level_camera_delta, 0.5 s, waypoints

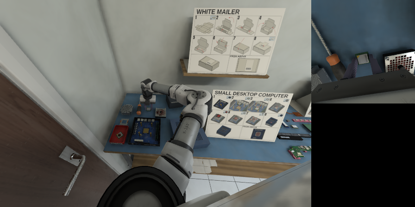R -55 608 555, 0 100 0, 100 0 -5, 35. Base. Head -16 45. Camera 622, 0 71 71, 100 0 0

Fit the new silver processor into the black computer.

R500502500500499500465 E500500
